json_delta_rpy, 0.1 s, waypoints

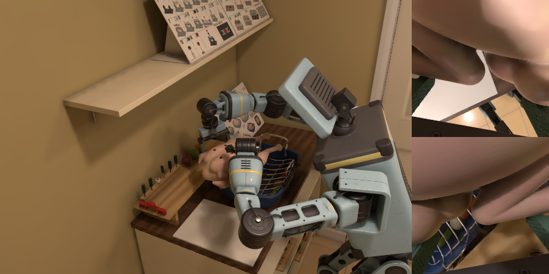R 604 -72 259, -15 -4 -99, 77 62 -14, 110. L 444 96 233, 9 -31 -95, -71 -69 15, 110. Base. Camera 190 1228 1097, 29 -82 -49, -95 -30 -7

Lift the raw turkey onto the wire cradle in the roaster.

{"right": {"position": {"x": -17.7, "y": -0.8, "z": 7.7}, "rotation": {"roll": 2.0, "pitch": 2.3, "yaw": 10.4}}, "left": {"position": {"x": -13.1, "y": -46.6, "z": 14.3}, "rotation": {"roll": -2.0, "pitch": -1.2, "yaw": 10.0}}, "base": {"forward": 0.0, "left": 0.1, "turn_left": 0.0}}
